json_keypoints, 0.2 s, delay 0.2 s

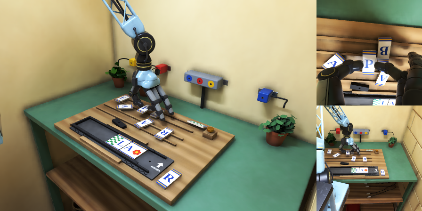R 675 63 874, 1 -2 -100, 32 -95 2, 27, tips 0 -27 158, 30 110 168, 0 23 160, -30 110 168. Camera 231 -704 1330, 49 75 -45, 84 -55 1
{"arm": {"points": [673.6, 65.3, 994.4, 667.2, 85.2, 874.0, 682.3, 40.9, 875.0], "thumb": [0.0, -27.1, 158.2], "index": [30.3, 110.3, 167.9], "middle": [0.0, 23.0, 160.4], "ring": [-30.3, 110.1, 168.0]}}

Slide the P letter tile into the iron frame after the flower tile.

{"arm": {"points": [622.4, -39.1, 994.4, 618.2, -28.3, 873.9, 628.1, -58.7, 875.1], "thumb": [0.0, -25.0, 157.2], "index": [30.3, 111.7, 166.9], "middle": [0.0, 19.1, 158.5], "ring": [-30.3, 111.5, 167.0]}}
